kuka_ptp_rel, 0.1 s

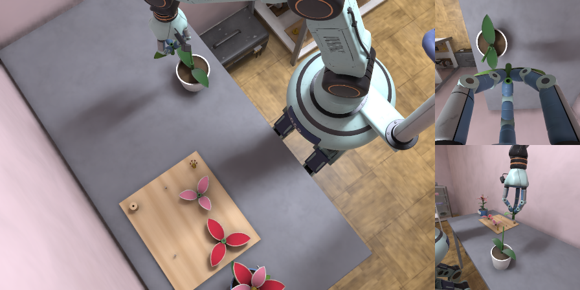R joints 52 12 101 7 62 -21, 282 -355 1089, 1 0 -100, 82 -57 1, 7, tips 0 -11 146, 11 7 146, -10 6 146. Torso joints 277. Base. Camera 550 203 2160, -17 -23 -96, -79 61 0

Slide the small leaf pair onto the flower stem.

GRIP(0.0)
